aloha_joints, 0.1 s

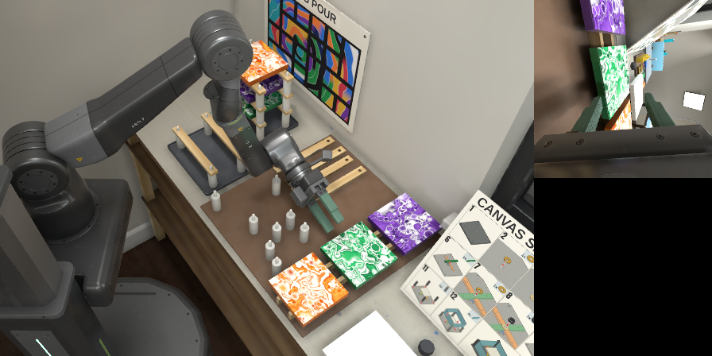R joints 71 72 89 -99 66 70, 74 -615 885, -76 -55 -34, -28 -20 94, 64. Torso joints 538. Base. Camera -627 -461 1919, 63 0 -78, 0 -100 0
[1.233, 1.255, 1.558, -1.730, 1.145, 1.225, 0.58, 0.538, 0.000, 0.000, 0.000]

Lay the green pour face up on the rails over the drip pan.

[1.247, 1.274, 1.545, -1.747, 1.141, 1.232, 0.58, 0.538, 0.000, 0.000, 0.000]
